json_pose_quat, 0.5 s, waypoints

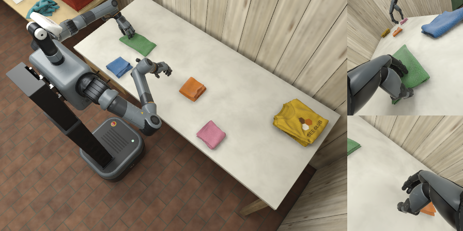R 488 -205 904, 1 0 -100, 98 -18 1, 36, tips 17 20 124, 26 73 125, 6 73 125, -15 74 121. L 616 270 821, 0 -10 -100, -4 99 -10, 44, tips 17 -17 124, 26 -77 125, 6 -77 124, -15 -77 121. Base. Camera -128 -928 2230, 30 32 -90, 66 -75 -4
{"right": {"position": [0.488, -0.205, 0.904], "rotation": [0.002, 0.767, 0.642, 0.004], "gripper": 0.036, "thumb": [0.017, 0.020, 0.124], "index": [0.026, 0.073, 0.125], "middle": [0.006, 0.073, 0.125], "ring": [-0.015, 0.074, 0.121]}, "left": {"position": [0.616, 0.270, 0.821], "rotation": [0.001, 0.020, -0.999, 0.050], "gripper": 0.044, "thumb": [0.017, -0.017, 0.124], "index": [0.026, -0.077, 0.125], "middle": [0.006, -0.077, 0.124], "ring": [-0.015, -0.077, 0.121]}, "base": [0.000, 0.000, 0.000]}

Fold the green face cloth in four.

{"right": {"thumb": [0.017, 0.021, 0.123]}, "left": {"position": [0.616, 0.270, 0.816], "index": [0.026, -0.076, 0.124]}}
